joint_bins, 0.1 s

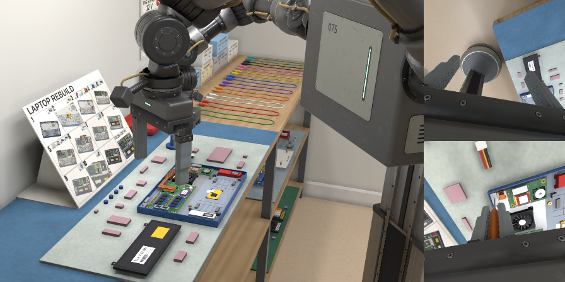R joints 27 89 -61 101 -57 -8 50, 288 -612 88, -1 -1 -100, -77 64 0, 14. L joints 132 6 -138 100 -42 35 -159, 530 124 371, 0 0 -100, 34 -94 0, 110. Torso joints 842. Base. Camera 742 982 766, -31 -88 -37, -95 31 4

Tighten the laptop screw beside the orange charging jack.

127 128 129 127 128 130 171 0 128 128 128 128 128 128 128 255 128 128 128 128
